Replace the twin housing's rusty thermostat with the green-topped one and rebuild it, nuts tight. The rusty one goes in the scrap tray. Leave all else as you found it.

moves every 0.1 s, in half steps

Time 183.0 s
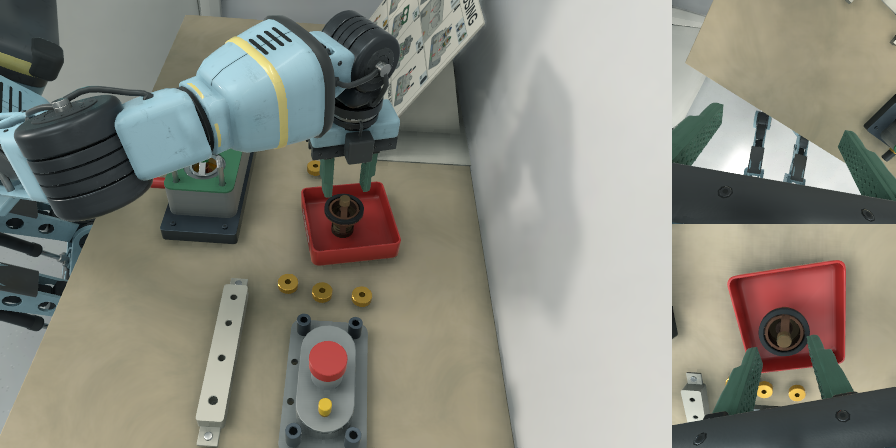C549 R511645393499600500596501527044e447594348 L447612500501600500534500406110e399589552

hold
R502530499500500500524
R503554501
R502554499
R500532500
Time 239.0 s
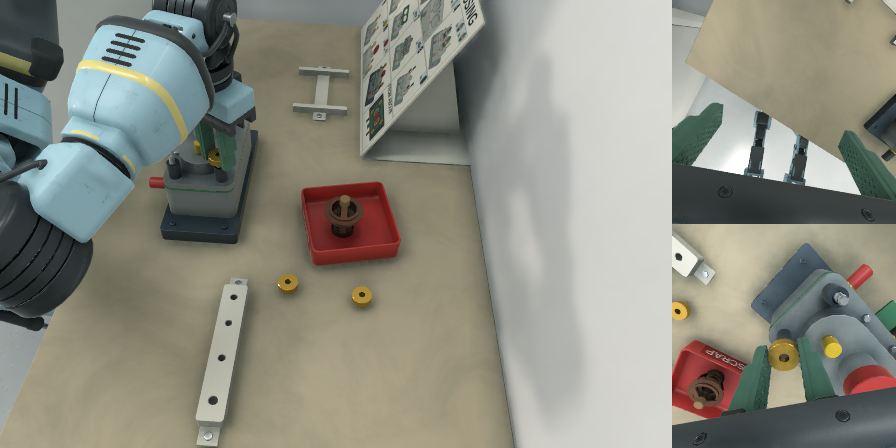C549 R467637396500600500418500557026e435605328 L447612500501600500534500406110e399589552

R497506499500548500500
R497506499501598502500e500500500
R497506499501618502500
R497506499501622502500
R498506501501624502500
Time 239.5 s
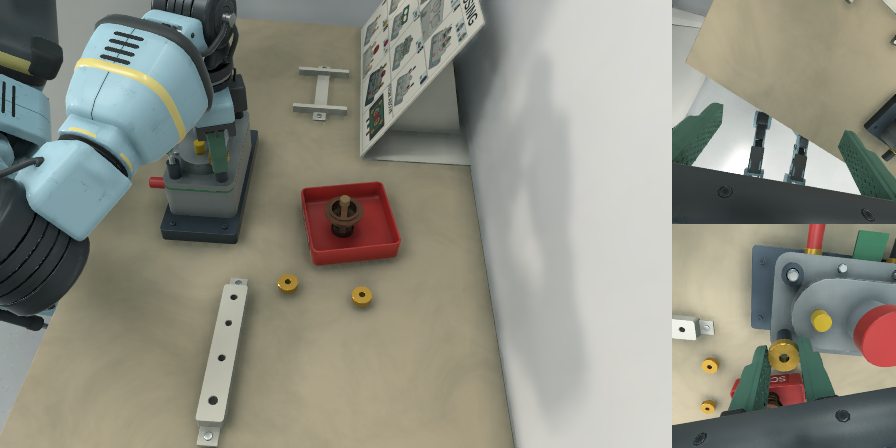C549 R467638396501600500482500598026e434604328 L447612500501600500534500406110e399589552

R498506501501622502500
R497506499501622502500e497498499
R497506499501622502500
R497506499503624501500
R497506499503624501500
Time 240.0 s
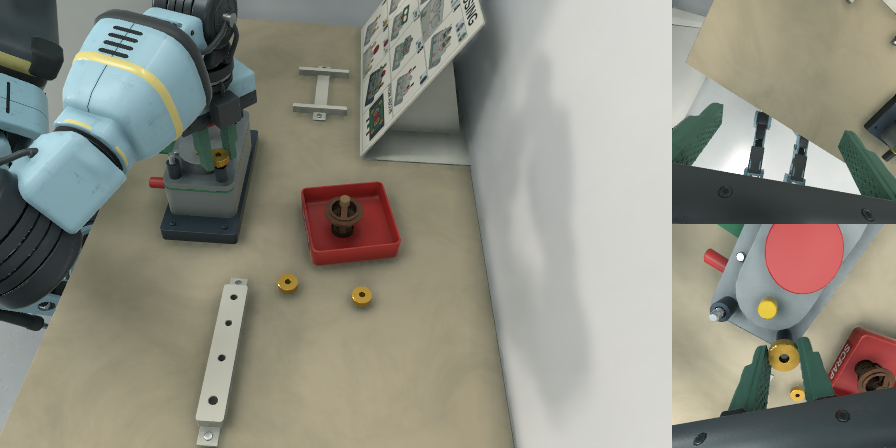C549 R467638396501600500580500560026e433601328 L447612500501600500534500406110e399589552

R497506499503622501500
R497504499501622502500e498496501
R497504499501624502500
R496504499503624501500
R496506499503624501500
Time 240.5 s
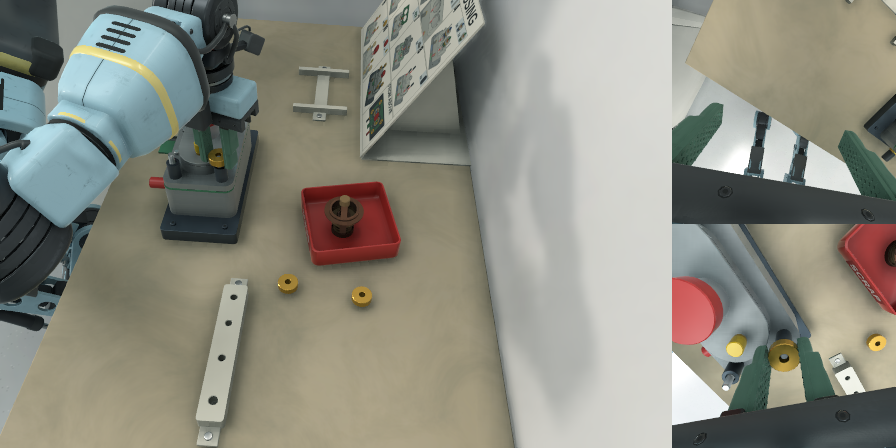C549 R467638396501600500589499454026e431599328 L447612500501600500534500406110e399589552

R496506499501622502500
R496506499501622502500
R496506499503624503500e494492500
R496506499503622503500
R496504501503622503500
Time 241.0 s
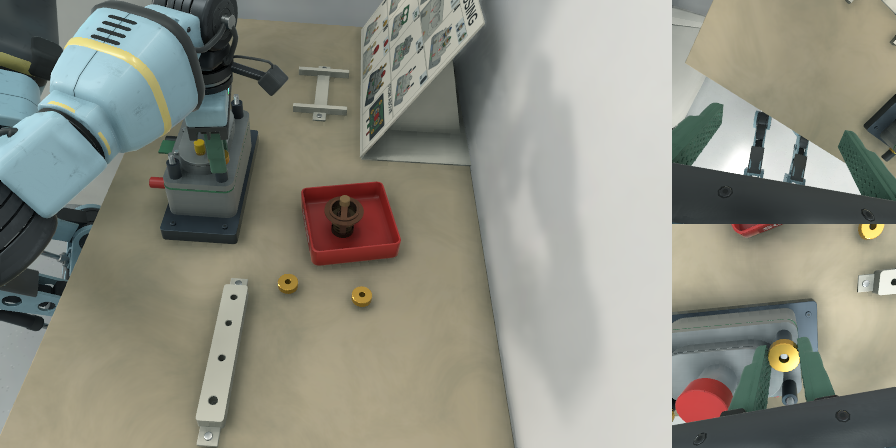C549 R467638396501600500499500400026e429595328 L447612500501600500534500406110e399589552

R494504502501624502500e492486503
R494504502503624501500
R494504502503622501500
R494504502503622501500
R495504504503622501500e490484502
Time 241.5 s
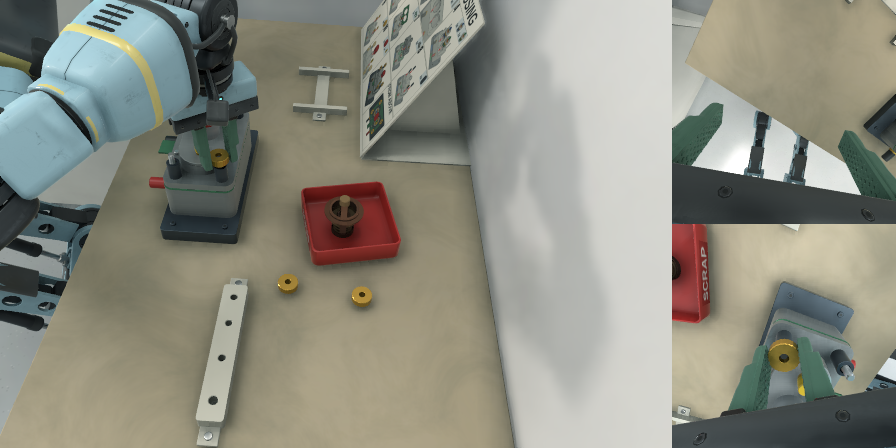C549 R467638396501600499415500448026e426590330 L447612500501600500534500406110e399589552

R495504504503614501500
R497504503503574501500
R497504503503530501500
hold
hold
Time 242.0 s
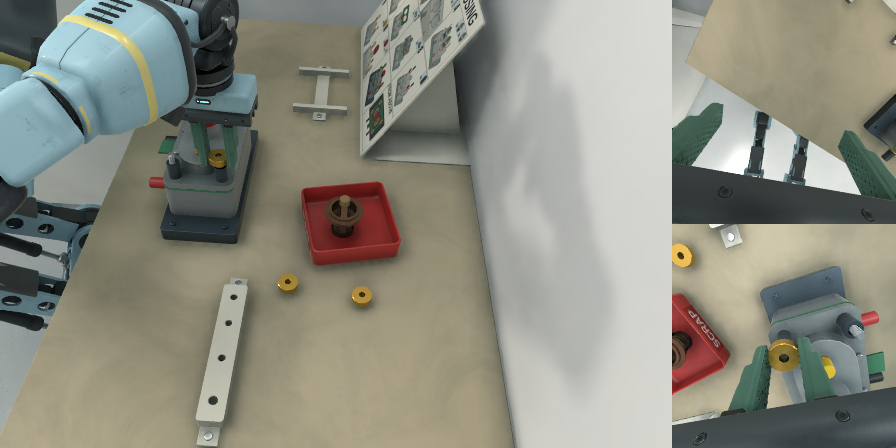C549 R467638396500600499401501511026e425587331 L447612500501600500534500406110e399589552

R497504503503452501510
R497504503501402502508
R496504501500382500500
R500500500500380500500e512526491
R500500500500380500500
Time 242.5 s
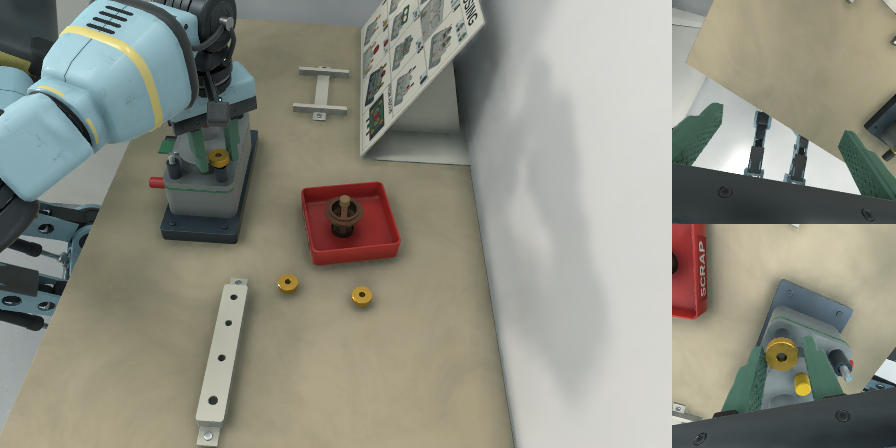C549 R466638396500600500423500436034e427592329 L447612500501600500534500406110e399589552

R502500499500380500500
R500500500500380500500
R500500500498382501500e512518498
R500500500498380501500
R500502500500380500500
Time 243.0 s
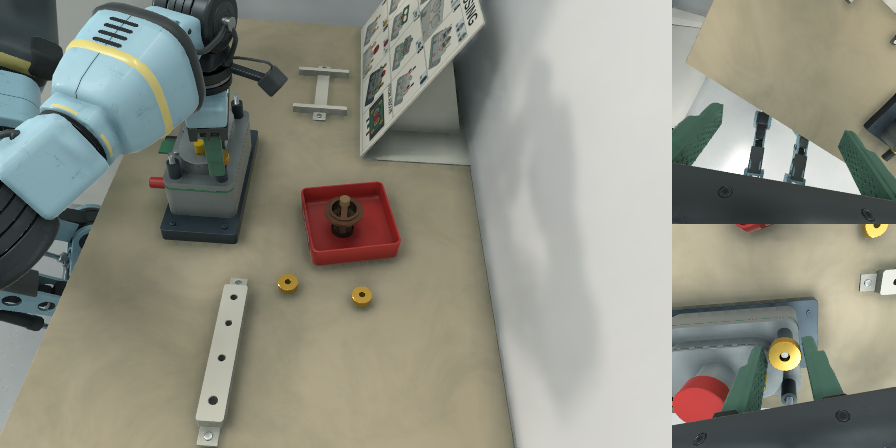C549 R466638396500600500523500403034e430596328 L447612500501600500534500406110e399589552

R500500500499380498500
R500500500499380498500
R500500500498380501500e511514500
R500500500498380501500
R502500499498380501500
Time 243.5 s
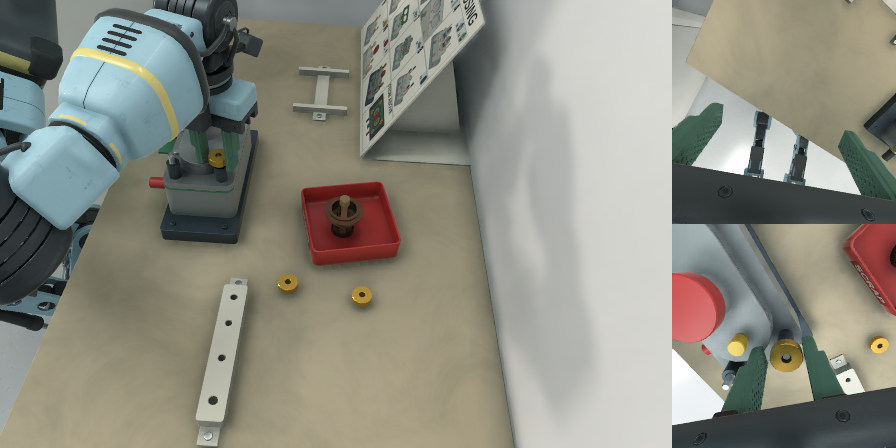C549 R466638396500600500597501478034e432599328 L447612500501600500534500406110e399589552

R500500500499380498500
R499500498499380498500e506516498
R499500498500380500500
R500500500498380501500
R500500500497380499500
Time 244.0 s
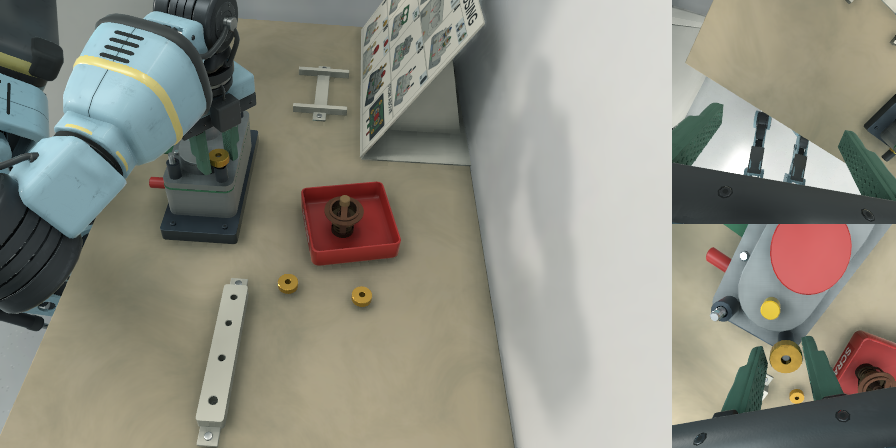C549 R466638396500600500563500578034e433602328 L447612500501600500534500406110e399589552

R500500500499380498500
R500500500500380500500e506512500
R500500500498380501500
R500502500498388501500
R500500500500430500500
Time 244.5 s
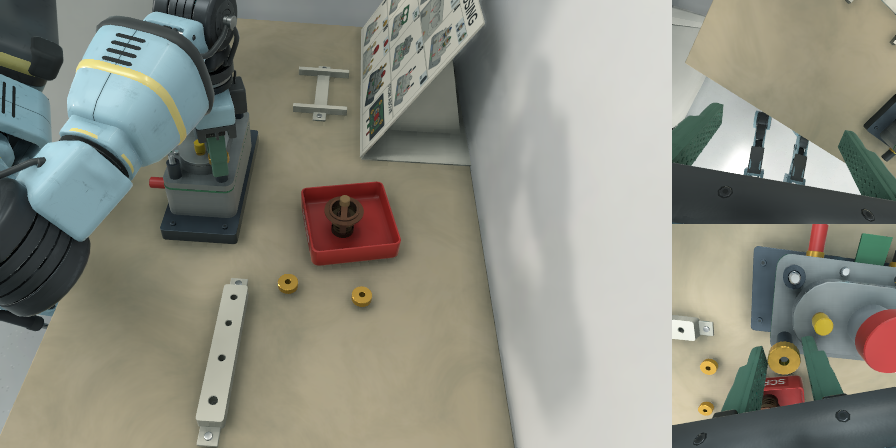C549 R466638396500600500460500592034e434604328 L447612500501600500534500406110e399589552

R500500500500474500500
hold
hold
R501500497500550500466
R502500495502600499500e497502497
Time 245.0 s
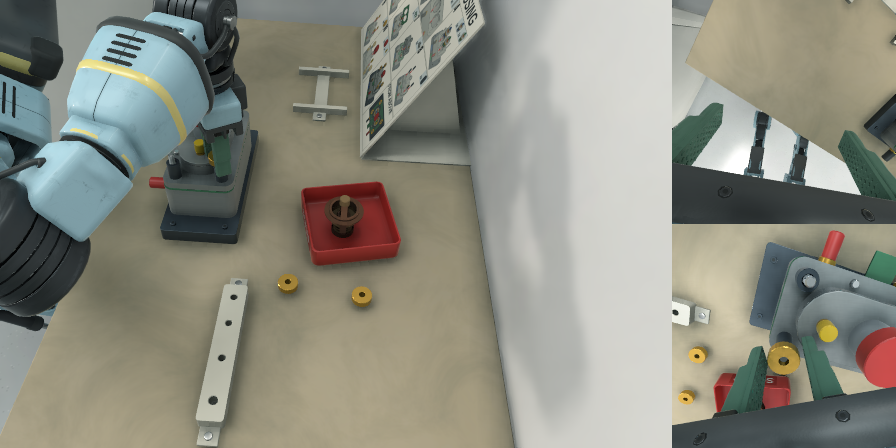C549 R466639396500600499462500592029e434604328 L447612500501600500534500406110e399589552

R501500497502618499500
R501500497500620500500
R502500495502622499500
R502500495502622499500
R502500495500622500500e498496501
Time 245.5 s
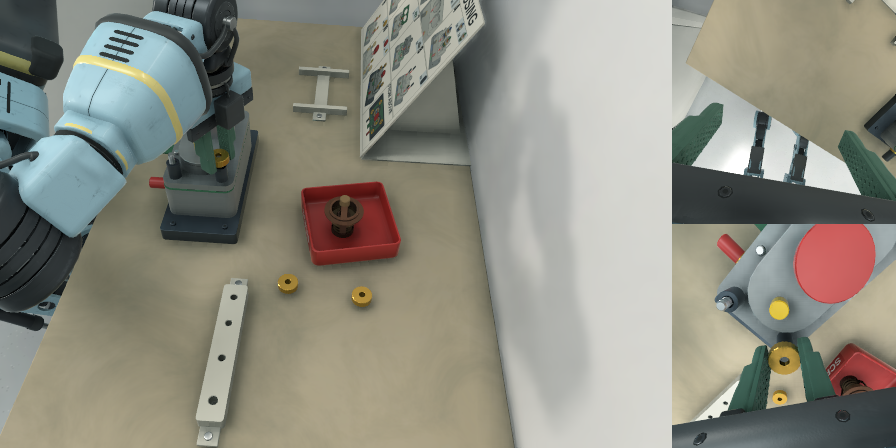C549 R466639396500600500565500576027e433602328 L447612500501600500534500406110e399589552

R500500494500622500500
R500500494500620500500
R500500494500620500500
R500500494501620502500
R498500494501622502500e496494499
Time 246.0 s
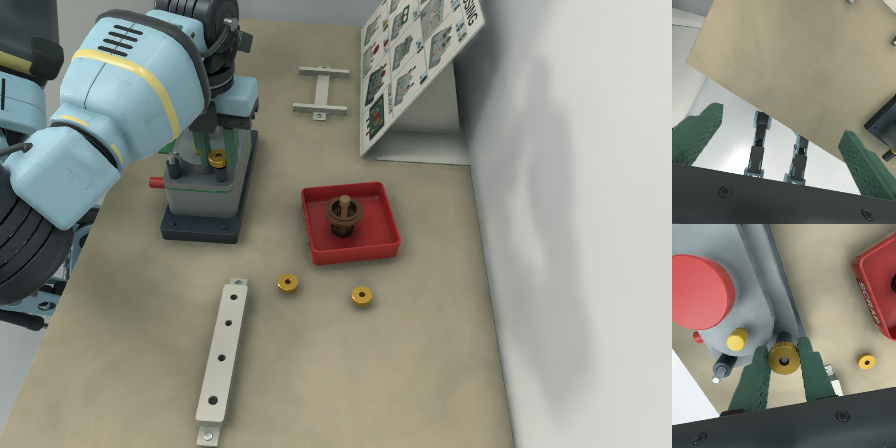C549 R467639396500600501597500475027e432599328 L447612500501600500534500406110e399589552

R497500492500622500500
R497500492501622502500
R496500495501620502500
R496500495501620502500
R496500495501620502500e494490500
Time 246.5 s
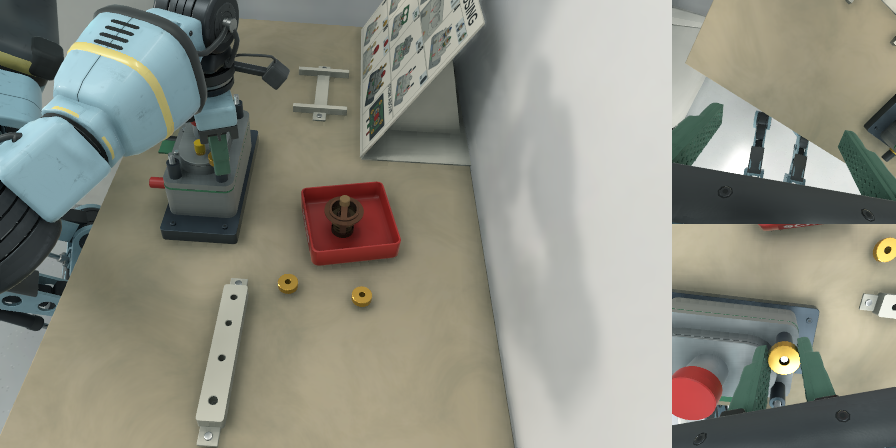C549 R467639396501600500530500405027e430596328 L447612500501600500534500406110e399589552

R494500496501620502500
R495500498503620501500
R495500498503622501500
R496500500503622501500e490486502
R496500500503620501500
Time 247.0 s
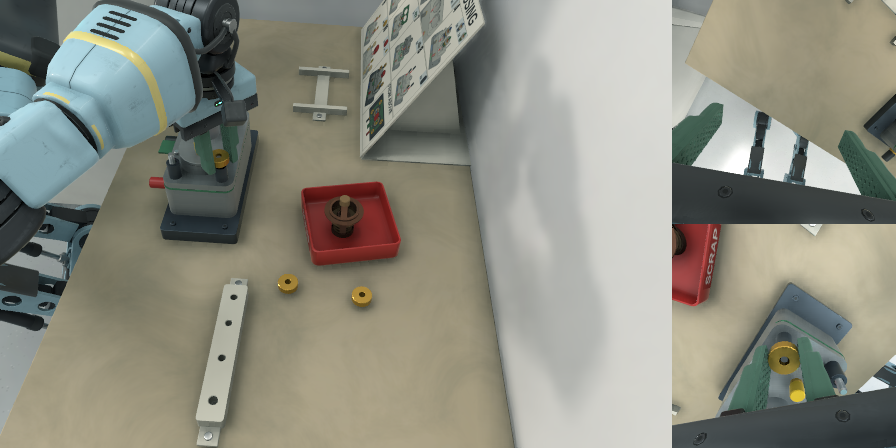C549 R467639396500600499420500440027e427592329 L447612500501600500534500406110e399589552

R496500500503620501500
R496500500502612499500e489484504
R498500501500572500500
R498500501
hold
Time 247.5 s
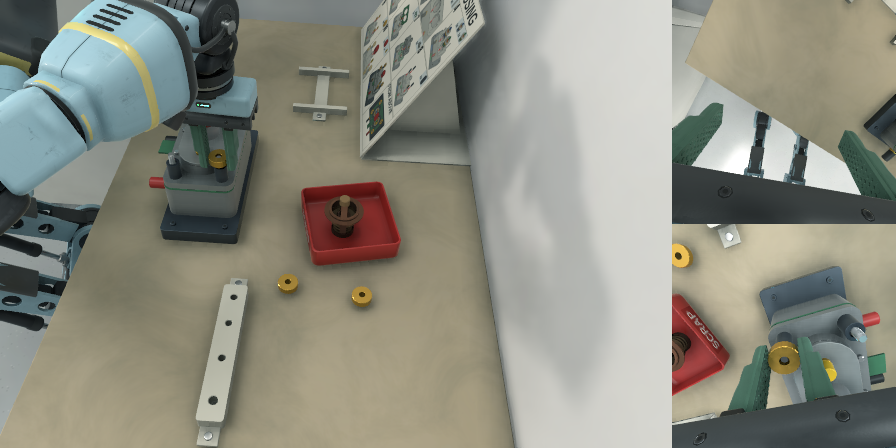C549 R467639395500600500401500511027e425589330 L447612500501600500534500406110e399589552

R498500501500500500500
R498500501500492500510
R498500501500452500507
R498500501500406500500
R500500500500384500500
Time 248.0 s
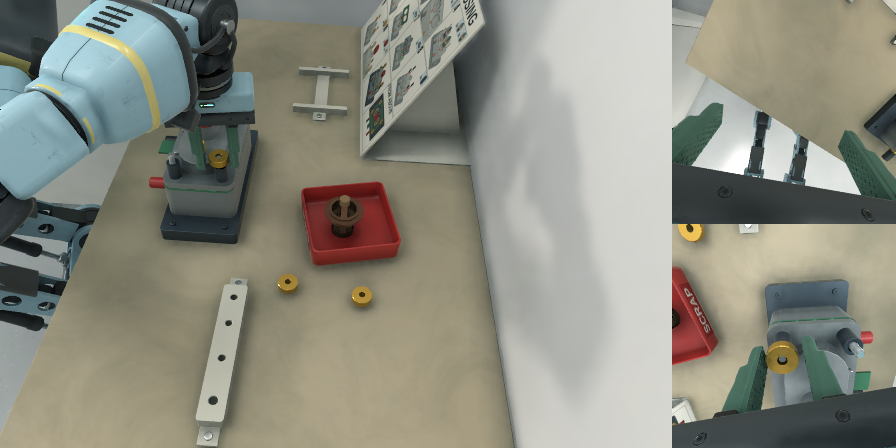C549 R466639396500600500403500476034e426590329 L447612500501600500534500406110e399589552

R502500499500380500500e513522495
R502500499497380499500
R500500500497380499500
R498500501498380501500e511520496
R499500498500380500500
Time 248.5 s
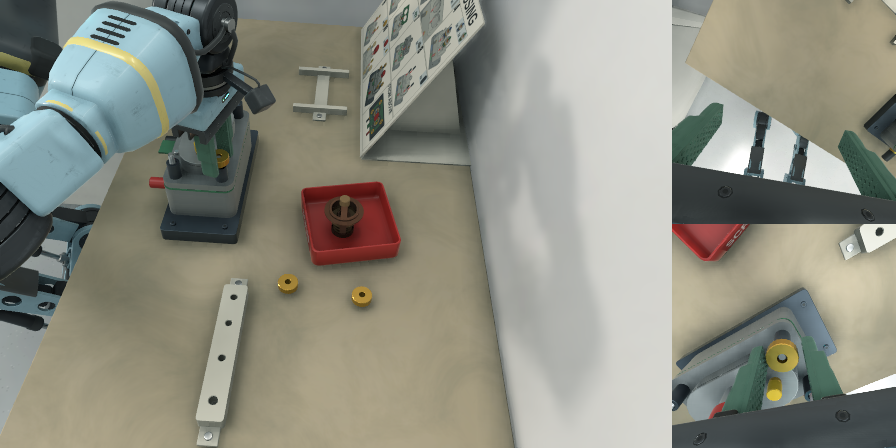C549 R466639396500600500479500402034e429595328 L447612500501600500534500406110e399589552

R502502499500380500500
R500500500498380501500
R500500500498380501500
R500500500500380500500e508516499
R500500500500380500500
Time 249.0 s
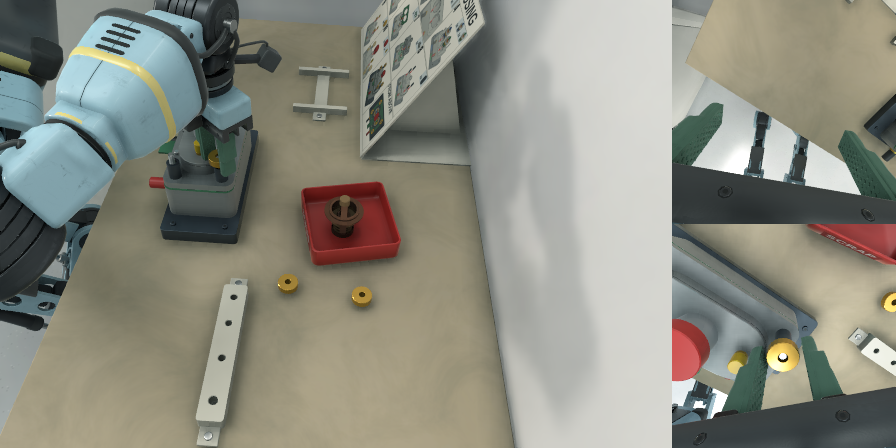C549 R467639396500600500578501438034e431599328 L447612500501600500534500406110e399589552

R500500500499380498500
R500500500499380498500
R500500500497380499500e508512499
R500500500498380501500
R500500500498380501500
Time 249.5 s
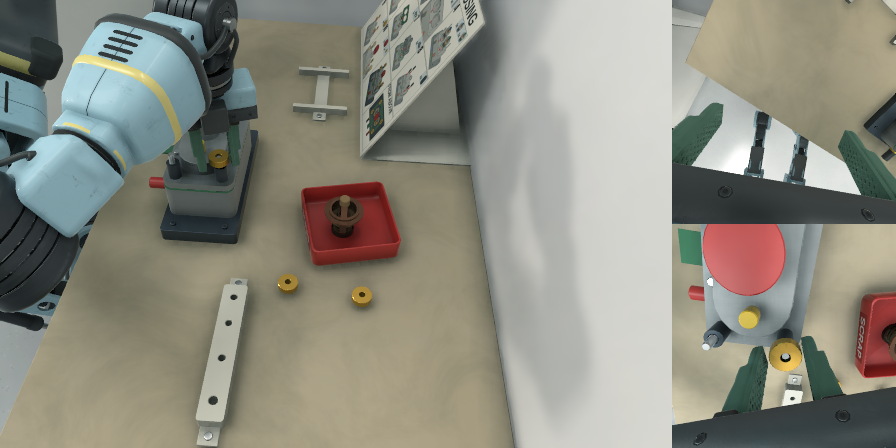C549 R467639396500600500590500543034e433602328 L447612500501600500534500406110e399589552

R499500498500380500500
R499500498500380500500
R500500500499380498500e506514500
R500500500499380498500
R502500499498380501500
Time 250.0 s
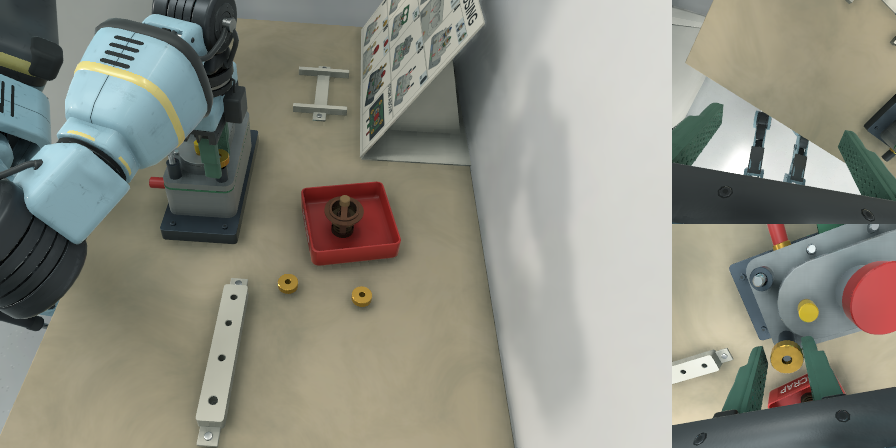C549 R466639396500600500501500600034e434604328 L447612500501600500534500406110e399589552

R502500499498388501500
R500500500500430500500
R500500500500474500500
R500500500
hold
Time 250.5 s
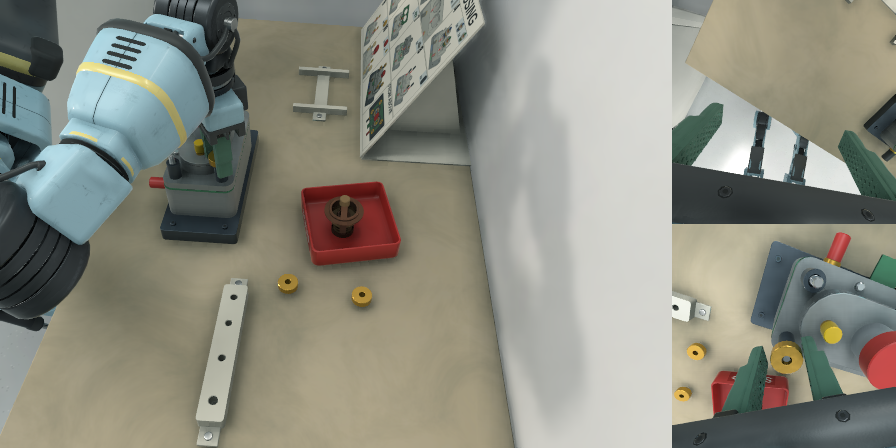C549 R467639396500600500449500586034e434605328 L447612500501600500534500406110e399589552

R500500500500510500466
R500500500500550500500
R500500500502594499500e501500502
R501500497502618499500
R501500497500622500500
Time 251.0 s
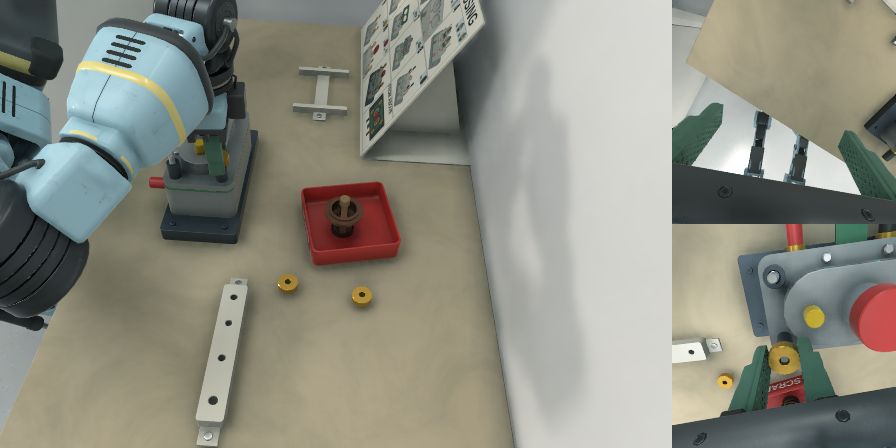C549 R466639396500600500504500600026e434604328 L447612500501600500534500406110e399589552

R501500496500622500500
R501500496500622500500
R501500496500622500500e498496501
R500500494500622500500
R500500494500622500500
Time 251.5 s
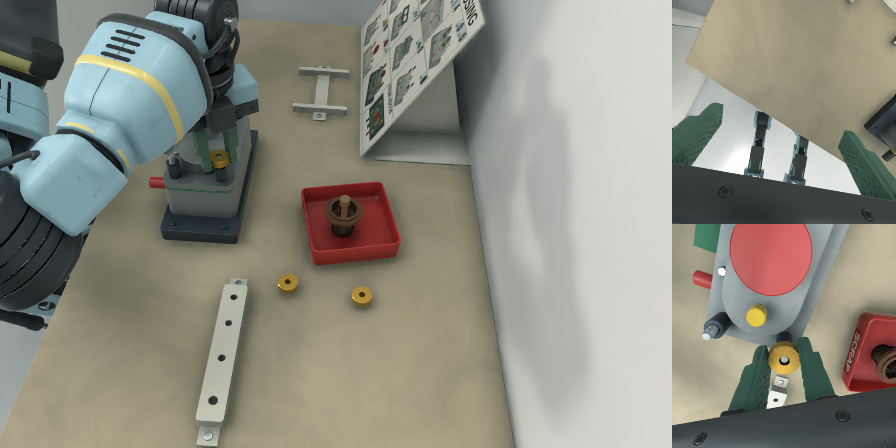C549 R467639396500600500586500550026e433602328 L447612500501600500534500406110e399589552

R500500494500622500500
R500500494500622500500
R498500494500622500500
R498500494501622502500e495496498
R498500494501622502500
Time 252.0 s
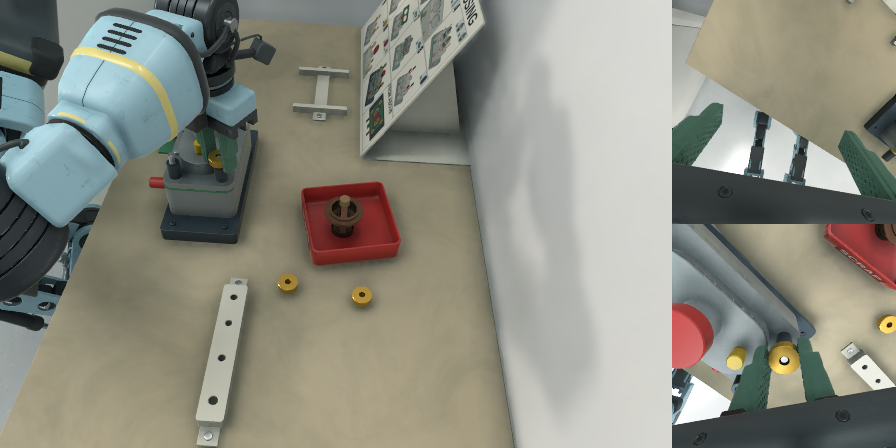C549 R467639396500600500576500436026e431599328 L447612500501600500534500406110e399589552

R496500495501622502500
R496500495501622502500
R496500495501620502500
R495500498503622501500e493494498
R495500498503622501500
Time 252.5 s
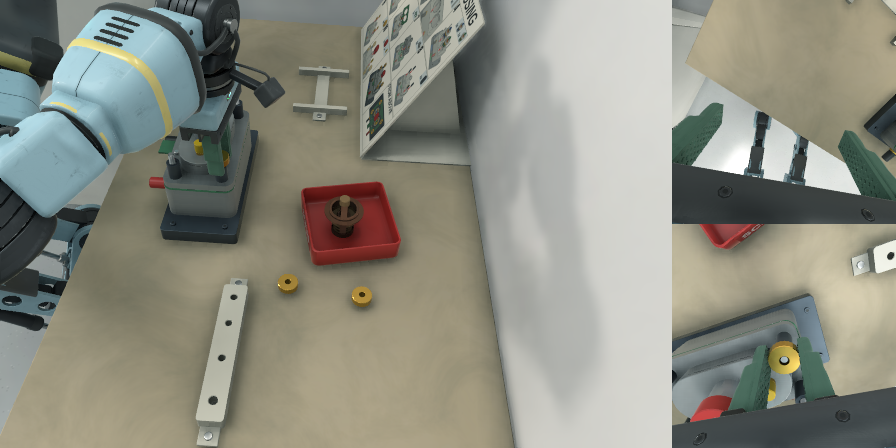C549 R467639396500600500487500401026e429595328 L447612500501600500534500406110e399589552

R495500498503620501500
R496500500503622501500
R496500500502622499500
R496500500502622499500e490486502
R496500500502612499500
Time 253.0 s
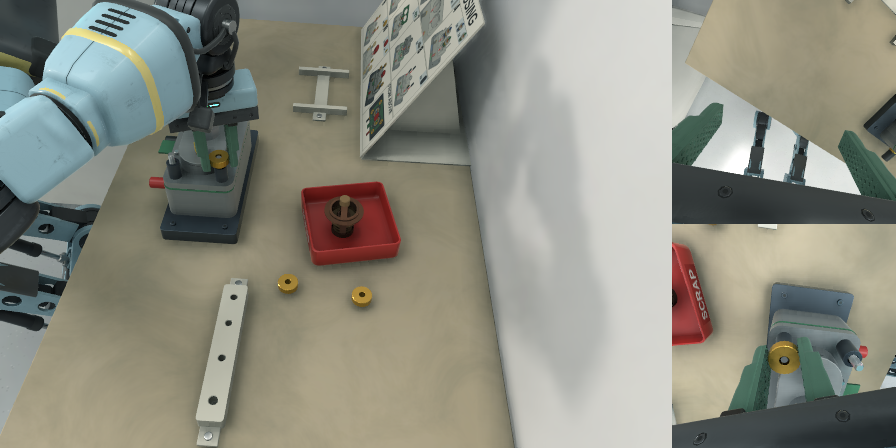C549 R467639396500600500405500469026e427591329 L447612500501600500534500406110e399589552

R498500501502572499500
R498500501
hold
hold
R498500501500452500510
